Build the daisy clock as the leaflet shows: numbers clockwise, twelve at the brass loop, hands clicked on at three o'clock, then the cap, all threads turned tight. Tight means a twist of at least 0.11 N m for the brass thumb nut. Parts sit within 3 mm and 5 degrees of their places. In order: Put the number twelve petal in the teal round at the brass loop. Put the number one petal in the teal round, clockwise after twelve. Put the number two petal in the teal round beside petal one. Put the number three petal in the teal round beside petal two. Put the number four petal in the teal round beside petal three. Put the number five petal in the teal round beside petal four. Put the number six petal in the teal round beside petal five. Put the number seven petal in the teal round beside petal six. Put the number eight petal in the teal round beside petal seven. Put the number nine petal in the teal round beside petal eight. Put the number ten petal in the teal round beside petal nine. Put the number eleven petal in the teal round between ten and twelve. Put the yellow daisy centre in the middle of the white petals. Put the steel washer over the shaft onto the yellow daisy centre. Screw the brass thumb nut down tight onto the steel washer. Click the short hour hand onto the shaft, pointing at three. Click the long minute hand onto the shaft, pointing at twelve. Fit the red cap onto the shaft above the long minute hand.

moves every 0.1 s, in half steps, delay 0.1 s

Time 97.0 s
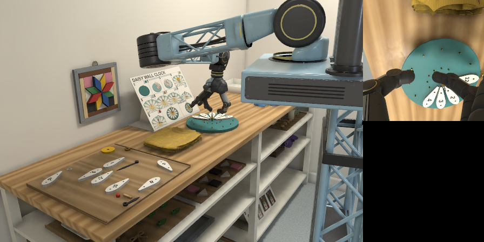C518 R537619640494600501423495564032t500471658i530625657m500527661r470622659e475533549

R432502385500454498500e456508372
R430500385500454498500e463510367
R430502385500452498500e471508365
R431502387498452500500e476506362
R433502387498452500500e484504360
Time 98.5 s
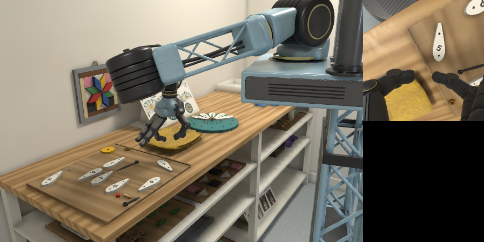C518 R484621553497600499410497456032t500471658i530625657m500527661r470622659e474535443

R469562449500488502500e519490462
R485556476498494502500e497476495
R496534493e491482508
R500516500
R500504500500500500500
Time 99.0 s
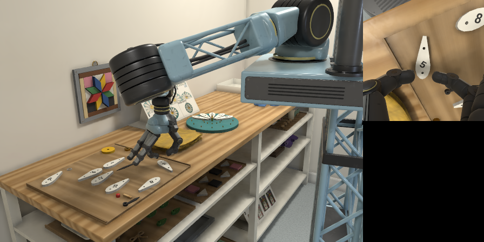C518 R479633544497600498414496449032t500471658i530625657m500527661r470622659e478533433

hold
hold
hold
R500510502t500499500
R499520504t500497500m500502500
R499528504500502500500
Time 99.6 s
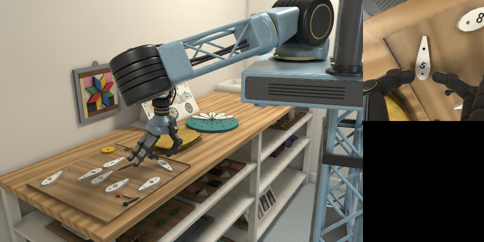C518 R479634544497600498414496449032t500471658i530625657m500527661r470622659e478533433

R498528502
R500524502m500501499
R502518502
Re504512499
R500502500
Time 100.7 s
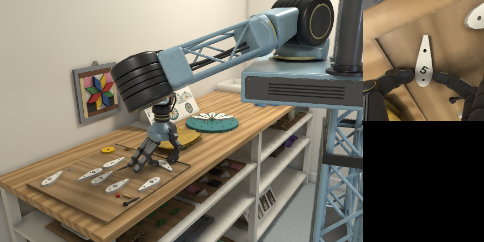C518 R478640544497600498414496449032t500472658i530625657m500527660r470624658e478537435

Rt500503500m500495500
Rt500500499m500496499
Rt500505496i500497503m500487494r500495505
Rt500511493i500493506m500479488r500493506
Rt500513493i500491508m500478488r500493506
Rt500514493i500492507r500490508
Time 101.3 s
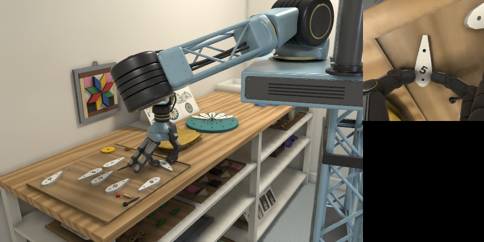C518 R478640544497600498414496449027t500473658i530622659m500524660r470622659e478537435

R500498500i500492506m500479489r500493505
R500496500t500513494i500492506m500480490r500495503
R500492500t500512494i500494504
R500484500i500494504m500482491r500501500
R502472502i500497502
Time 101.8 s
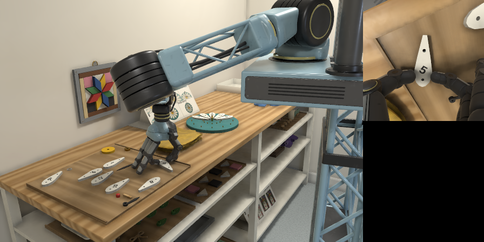C518 R478640544497600498414496449027t500473658i530611669m500523660r470605672e478536435

R506442509500506500500t500511495i500496502m500483492e490464502
R515416522500516498500r500501499e484452509
R533416551500528498500m500484493r500497502e468452545
R555436583500538498500t500510495i500496502r500496502e455468582
R570466604498548500500i500495503r500496502e447486615
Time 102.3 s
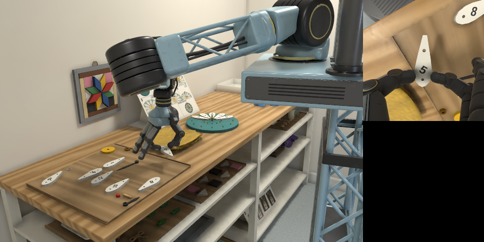C518 R481624549497600499409497458027t500473658i530604672m500523660r470607671e475527438

R575488611500554500500i500495503m500485493e452500630
R577498611500558498500i500496502r500496502e459506633
R575498611500560498500t500509495i500498500r500496502e467502639
R576500613500564500500i500499500m500486493r500496502e474500644
R578500613502568500500i500498501r500497501e484500644
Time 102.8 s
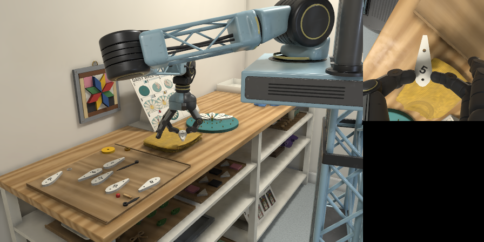C518 R500620576497600500400497505027t500473658i530598675m500523660r470601674e463526471

R577500611502570500500i500496501r500497501e492494642
R575500611502570500500r500497501e500492641
R576500613502570498500r500497501e510494643
R577498611502568498500e520496641
R575498611502568500500e525492634
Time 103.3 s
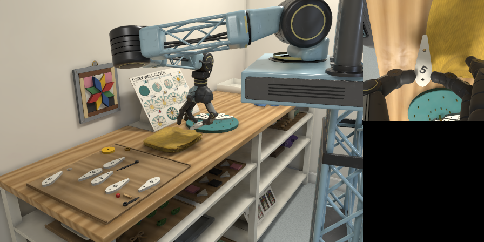C518 R520620606498600501422497563027t500473658i530594676m500523660r470596676e462524509

R575498611502566500500e532494630
R576498613502564500500e540498627
R575500611502560500500e547500623
R575500611502556500500e554502620
R573498612502550500500e560498615
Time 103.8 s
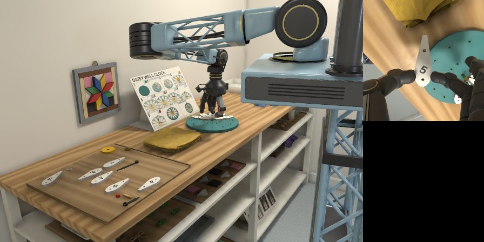C518 R540620634499600502470498595027t500473658i530594676m500523660r470595676e471523544

R575502611502544500500e567506611
R571512608504538499500e569512600
R561538590504526499500e563528579
R542558567504512499500e552536557
R521560535e533538530
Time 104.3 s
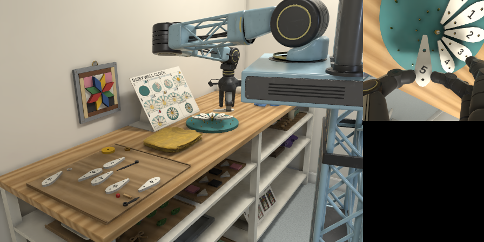C518 R559623662501600502508498600027t500473658i530594676m500523660r470595676e488526572

R504544511502500502500e514526509
R498524498
hold
hold
hold
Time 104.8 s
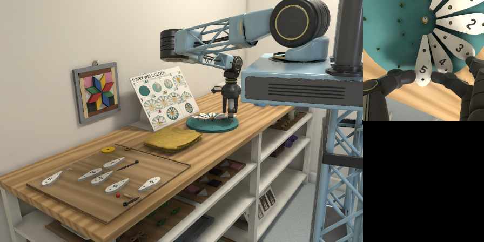C518 R562633666500600503509497600027t500473658i530594676m500523660r470595676e493531576

hold
Rt500509496i500506498r500508496
Ri500514492r500514492
Ri500514492r500514492
Ri500514492r500514491
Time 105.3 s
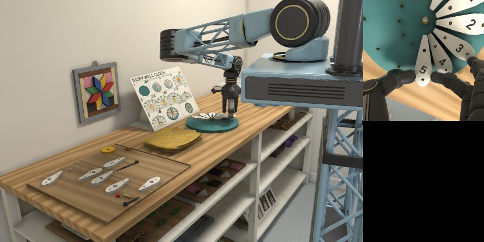C518 R562633666500600503509497600027t500473658i530599674m500523660r470601673e493531576

Ri500514491r500514491
Ri500511492r500512492
Ri500511492r500509493
Rr500508493
hold
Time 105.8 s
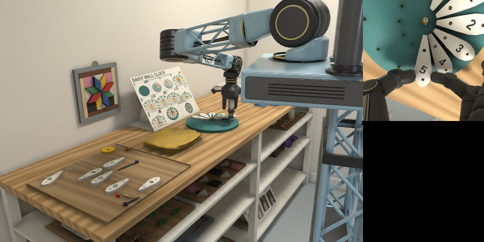C518 R562633666500600503509497600027t500473658i530619661m500523660r470620661e493531576

hold
R500502498
R500506498500500502500
R502510498
R502512500500500502500
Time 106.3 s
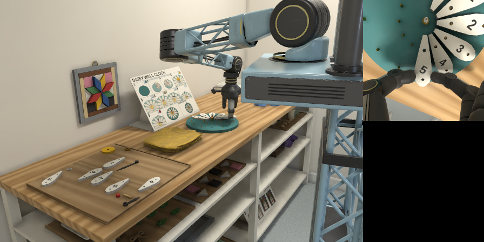C518 R562633666500600503509497600027t500473658i530623658m500523660r470626656e493531576

R500512500
R500512500
R500510498
R500510500
R500510500
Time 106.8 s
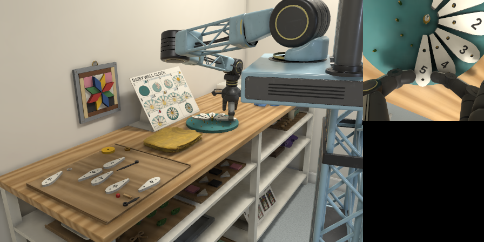C518 R562636666499600503509497600027t500473658i530623658m500523660r470626656e494532576

R502508500
hold
R500500500
hold
Rt500508496i500503498m500487494
Rt500504499i500501499m500494498
Rt500499500i500499501m500500501
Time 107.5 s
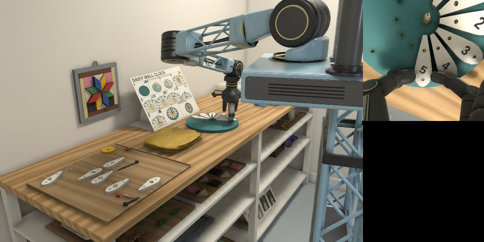C518 R562638666499600503509497600027t500473658i530625657m500523660r470626656e494533577

Ri500498502m500501500
hold
Rt500498500m500502500
Rt500498500i500501499m500503500
Ri500501499r500499501
hold
Ri500502498
hold
R500488500e497502496
R500472500i500503497
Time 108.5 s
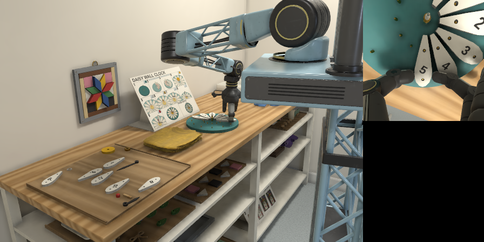C518 R562638666499600503509497600033t500471658i530622659m500527661r470625657e494533576

R490444492500504500500t500501500
R478420480500508500500e472448481
R449420459500512500500e449448451
R422442434498516500500i500504496e433460422
R400470418498520500500e428470402
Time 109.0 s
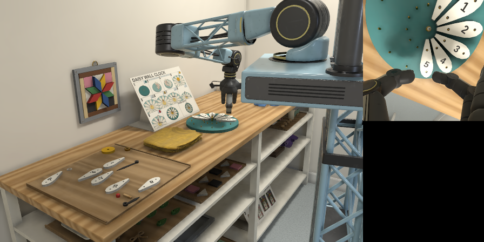C518 R557623662499600504514496599032t500471658i530622659m500527661r470625657e488524571

R393490411498522498500e429476392
R392500409498524498500e434482385
R393500411498526498500e442482385
R393500411498526500500e451480387
R393500411498528500500e456480382
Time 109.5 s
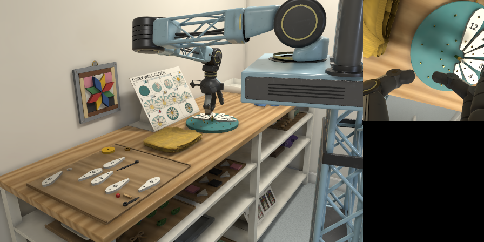C518 R531619640500600504534496594032t500471658i530622659m500527661r470625657e470518543

R393500411498530500500e465482387
R391500412498530500500e471478385
R391502412498530500500e477474386
R393500411498532498500e482476389
R395500413498534498500e487476393
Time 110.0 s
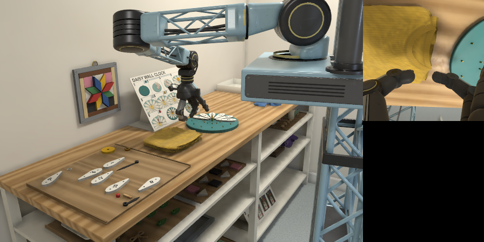C518 R503620617501600504558496581032t500471658i530622659m500527661r470625657e461513513

R397502412498534500500e491478396
R393496413500534500500e498480398
R393498413500534500500e503480404
R393502413498534500500
R393500413498536500500e509486421
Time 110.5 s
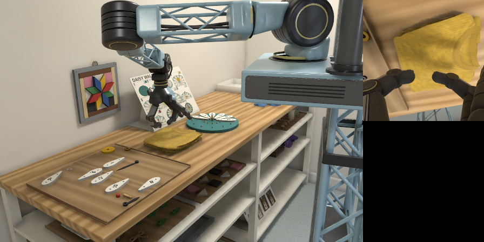C518 R472620592503600503582496557032t500472658i530622659m500527661r470625657e460506481

R395500413498536500500e512496418
R395500411500534500500e513498424
R393500411500534500500e515496430
R393496413500532500500e515492440
R395502413498532500500e514502446
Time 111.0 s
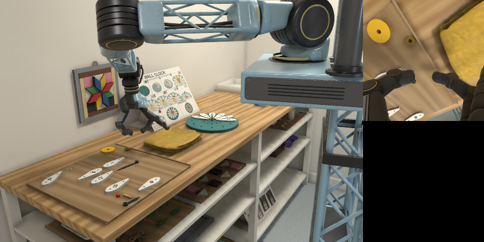C518 R447619572504600502595496532032t500472658i530622659m500527661r470625657e463505465

R393500413498532500500e513502455
R393498413498532502500e511502463
R397504414498530502500e511510465
R393496413500528502500e510506469
R395502413500526500500e506514480
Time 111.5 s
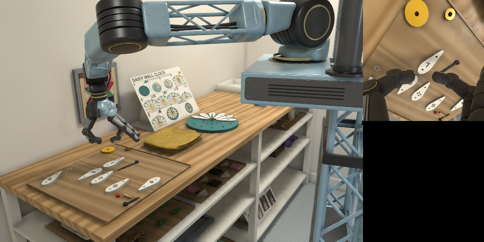C518 R420619549504600500600496503032t500472658i530622659m500527661r470625657e466506454

R393500413500526500500e503516485
R393500415498524502500
R395502413498522502500
R395508415498520502500e500526508
R408530427498516502500e497544517
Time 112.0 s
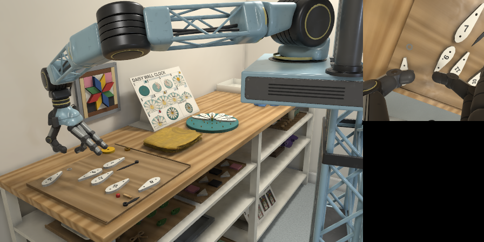C518 R392620527504600500598496481032t500472658i530622659m500527661r470625657e467510451

R429556443498512502500e496556523
R457564468498508502500
R481552487
R496530501
hold
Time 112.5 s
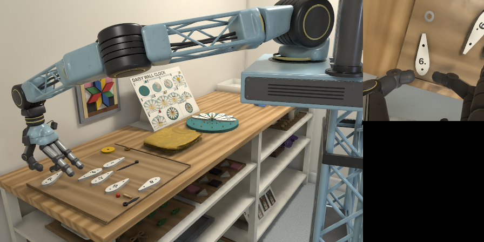C518 R377631513505600499596495471032t500472658i530622659m500527661r470625657e466522457

hold
hold
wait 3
R500500502
hold
hold
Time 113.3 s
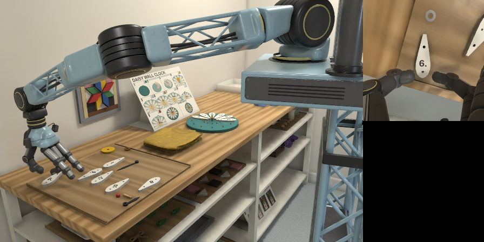C518 R377633514504600499596496471032t500472658i530622659m500527661r470625657e466523457

hold
R502510500t500498500m500502500
R502522502t500497500
R502532502
R500530502m500501499
R500524500
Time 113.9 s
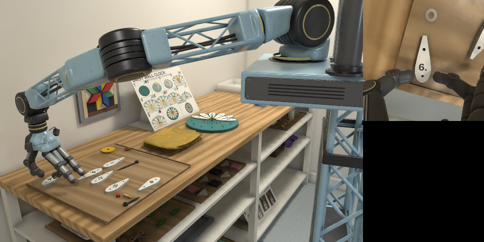C518 R377638514504600499596496471036t500469658i530622659m500528661r470625657e466525458

R500516498
R500510500e505512497
hold
hold
hold
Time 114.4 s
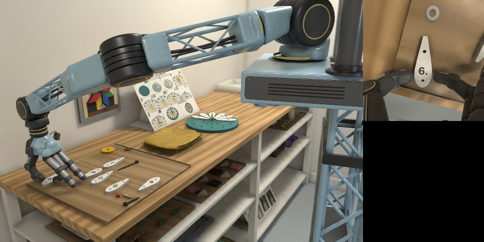C518 R377641514503600499596496471037t500469658i530622659m500529660r470625657e466528459

Rt500503500i500503498m500499500
Rt500506500m500495500
hold
Rm500495500
Rt500503500m500495500
Rt500500499m500496499r500499501
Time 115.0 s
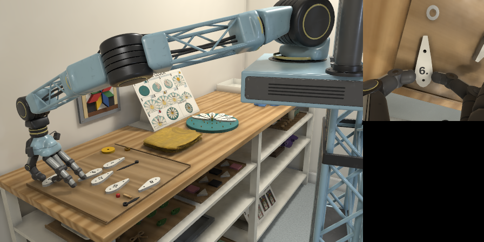C518 R377641514503600499596496471028t500474658i530624657m500525660r470625657e466528459

Rt500506496i500494505m500487494r500495504
Rt500511493i500493506m500479488r500493506
Rt500513493i500493506m500478488r500492506
Rt500514493i500492506r500492506
R500498500t500513494i500492506m500478489r500492506
R500496500i500492506m500479490r500492505
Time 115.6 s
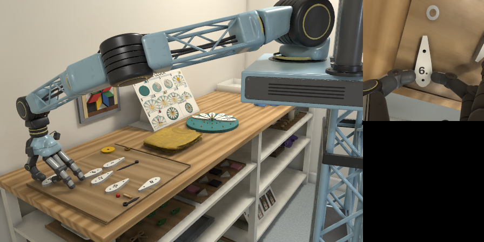C518 R377641514503600499596496471027t500473658i530617663m500524660r470616663e466528459

R500492500t500512494i500492505m500480490r500492505
R502484500t500511494i500492505m500482491r500492505
R502472502i500492505m500483492r500492505
R507442505500498500500t500510495i500492505m500484492r500492504
R519414513500496500500i500493504r500492504e504444469
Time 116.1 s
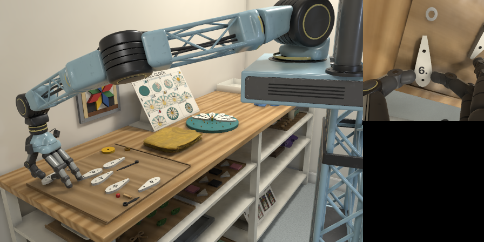C518 R377637514503600499596496471027t500473658i530605671m500524660r470605671e466525458

R545410534500492500500t500509495m500485492r500493504e509436462
R575430558502488500500m500485493r500495503e506444468
R595462575502484498500i500498500e507454476
R604486581500484498500e504470487
R606498583500482498500i500498501m500486493e500482498
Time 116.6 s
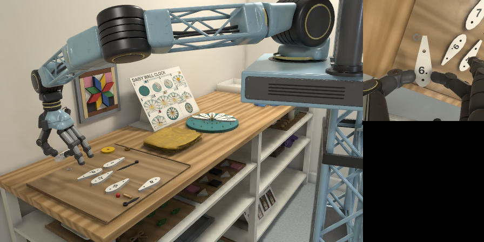C518 R391620525503600499598497480027t500473658i530598675m500524660r470596676e468511450

R608500582502480498500i500498501
R606500583502480498500e496486511
R608502582502480498500e493490518
R609502584500478498500e491494526
R607500585500476498500e489490535
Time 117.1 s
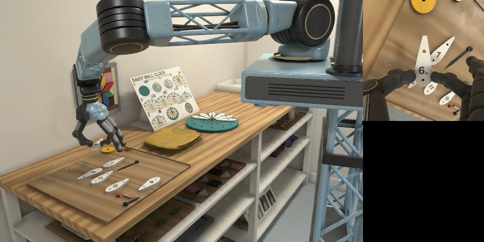C518 R418620546503600500600497497027t500473658i530595676m500524660r470595676e467506451

R609502584502476498500e487500539
R604496583502476500500e487494545
R606500583502476500500e486498552
R606500583500476498500e485504558
R606500581500476498500e486508562
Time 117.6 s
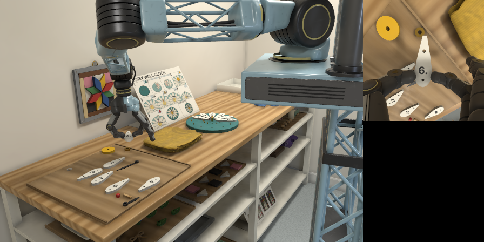C518 R446620567502600501598498519027t500473658i530595676m500524660r470595676e464504462

R606498583500474498500e485510570
R606500583502474500500e488512574
R606498583502476500500e489510580
R608504580500476500500e490520584
R604496583500476500500e492514591
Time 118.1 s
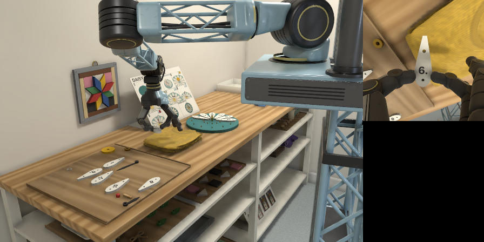C518 R474620588503600501591497540027t500473658i530595676m500524660r470595676e460507480

R608504582502476498500e499522596
R606500583502476498500e502518600
R606498581502476500500e508522600
R606498581500478500500e511524606
R606498583500478500500e518520613
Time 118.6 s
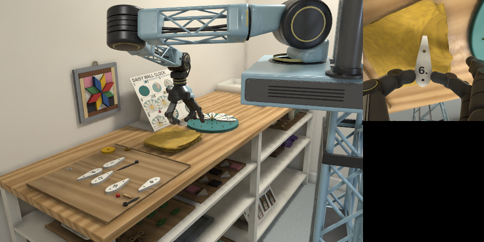C518 R501620609503600502580497560027t500473658i530595676m500524660r470595676e460511506

R606504581500480500500e525528613
R606496583502482500500e531522612
R608502580502482500500e537526613
R606500583502482500500e543522614
R606500583502484500500e549522611
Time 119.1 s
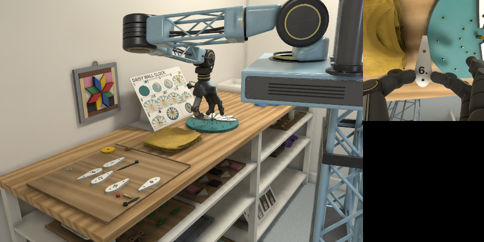C518 R531620632502600502567497575027t500473658i530595676m500524660r470595676e469518541

R606504583502486500500e554524607
R601514578502488500500e560522604
R584538565502492500500e556534585
R562558547e547542562
R531558522e529540531
